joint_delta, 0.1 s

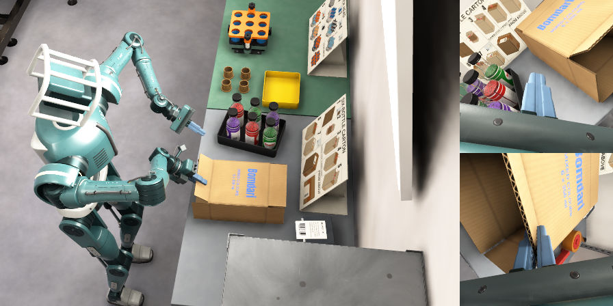R joints 102 3 -123 111 -137 77 -146, 466 12 1016, 74 -1 -67, 67 2 74, 4. L joints 41 80 -72 139 -7 -40 39, 436 221 1060, 86 -31 -40, -51 -58 -64, 0. Torso joints 497. Base. Camera 723 -1049 2703, -8 58 -81, 99 11 -2

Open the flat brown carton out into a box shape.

R498498499498501502503524 L500500500500499500501501 B500500500
